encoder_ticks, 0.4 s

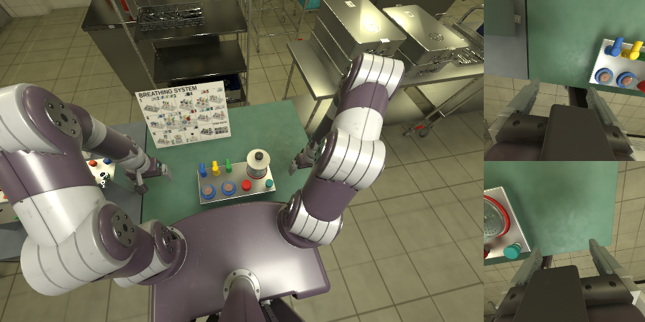R joints 33 29 32 117 -14 2 -19, 295 -342 144, 0 -1 -100, 0 -100 1, 94. L joints 13 1 41 117 1 21 -15, 325 248 242, 2 0 -100, -3 -100 0, 94. Torso joints 848. Base. Camera 5 -13 884, 46 -9 -88, -20 -98 0
2422,2378,2411,3378,1890,2067,1834,94,2196,2061,2511,3374,2058,2284,1874,94,848,0,0,2048

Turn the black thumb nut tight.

done
